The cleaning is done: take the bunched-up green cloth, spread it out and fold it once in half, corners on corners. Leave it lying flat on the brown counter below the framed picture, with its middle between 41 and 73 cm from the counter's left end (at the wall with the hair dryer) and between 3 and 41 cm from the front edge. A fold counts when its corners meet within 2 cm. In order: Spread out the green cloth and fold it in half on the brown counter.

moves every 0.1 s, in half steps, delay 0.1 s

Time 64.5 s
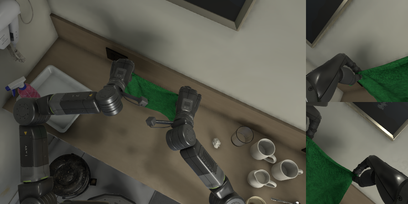C567 R542727356513584553521446581000t516537625i525547625m508549627r490543556l478542551e579743264 L494728380512587547483549414000t516463625i523452625m508451626r489457556l478459551e410729337

hold
hold
hold
hold
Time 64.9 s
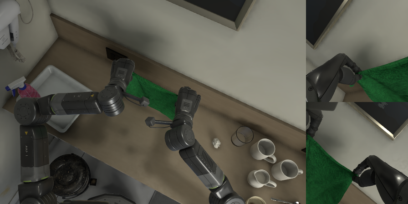C567 R542728356514584552521446581000t516537625i525547625m508549627r490543556l478542551e579743264 L494728381510587549483550415000t516463625i523452625m508451626r489457556l478459551e411729337

hold
hold
hold
hold
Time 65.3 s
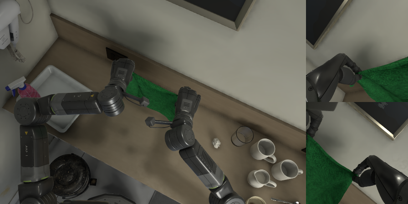C567 R542728356513584552521446581000t516537625i525547625m508549627r490543556l478542551e579743264 L494728381510587549483550415000t516463625i523452625m508451626r489457556l478459551e411729337

R499498498
hold
hold
hold
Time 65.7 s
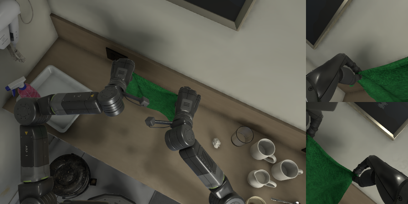C567 R542728356513584552521446581000t516537625i525547625m508549627r490543556l478542551e579743264 L494728381510587549483550415000t516463625i523452625m508451626r489457556l478459551e411729337

hold
hold
hold
hold
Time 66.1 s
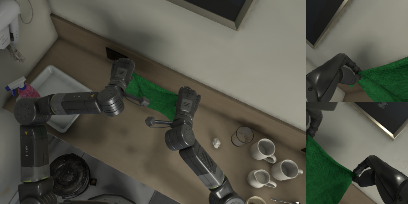C567 R542728356513584552521446581000t516537625i525547625m508549627r490543556l478542551e579743264 L494728381510587549483550415000t516463625i523452625m508451626r489457556l478459551e411729337

hold
hold
hold
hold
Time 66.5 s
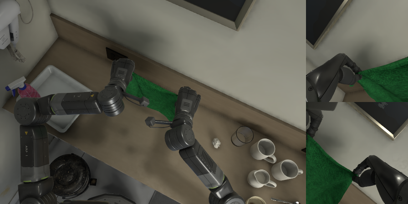C567 R542728356513584552521446581000t516537625i525547625m508549627r490543556l478542551e579743264 L494728381510587549483550415000t516463625i523452625m508451626r489457556l478459551e411729337

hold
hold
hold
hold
